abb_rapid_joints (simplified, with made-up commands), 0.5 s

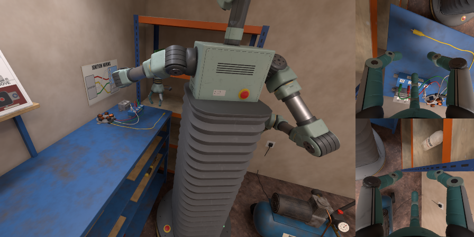R joints -52 22 20 131 -148 58 -157, 200 -316 838, 55 25 -80, 64 -74 21, 59, tips 0 -38 146, 32 19 147, -32 19 147. L joints 50 51 -60 109 105 -116 116, 447 292 945, 1 0 -100, -89 -45 -1, 61, tips 0 39 146, 34 -19 147, -33 -19 146. Torso joints 491. Base. Camera -654 284 1427, 87 -12 -48, -9 -99 9
T_ROB_R: MoveAbsJ [-51.5,22.1,19.8,131.0,-147.8,58.4,-157.5], v10, fine, tool0;
T_ROB_R: g_MoveTo 59.1;
T_ROB_R: Set_thumb [0.0,-37.6,146.3];
T_ROB_R: Set_index [32.4,18.8,146.6];
T_ROB_R: Set_middle [-32.3,19.0,146.8];
T_ROB_L: MoveAbsJ [50.5,51.3,-59.7,108.7,104.9,-116.1,115.5], v10, fine, tool0;
T_ROB_L: g_MoveTo 61.0;
T_ROB_L: Set_thumb [0.0,38.7,146.5];
T_ROB_L: Set_index [33.5,-19.4,146.8];
T_ROB_L: Set_middle [-32.9,-18.9,146.5];
Set_torso [490.6];
Set_base [0.0,0.0,0.0];

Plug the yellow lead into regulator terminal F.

T_ROB_R: MoveAbsJ [-51.4,22.1,19.7,130.8,-147.7,58.3,-157.6], v10, fine, tool0;
T_ROB_R: g_MoveTo 59.7;
T_ROB_R: Set_thumb [0.0,-38.4,147.1];
T_ROB_R: Set_index [32.4,19.4,146.7];
T_ROB_R: Set_middle [-33.4,19.4,146.7];
T_ROB_L: MoveAbsJ [44.0,47.3,-62.0,111.7,95.9,-112.4,132.9], v150, fine, tool0;
T_ROB_L: g_MoveTo 61.3;
T_ROB_L: Set_thumb [0.0,39.4,146.4];
T_ROB_L: Set_index [33.6,-19.6,146.7];
T_ROB_L: Set_middle [-32.5,-18.4,147.2];
Set_torso [491.8];
Set_base [-0.1,0.0,0.0];
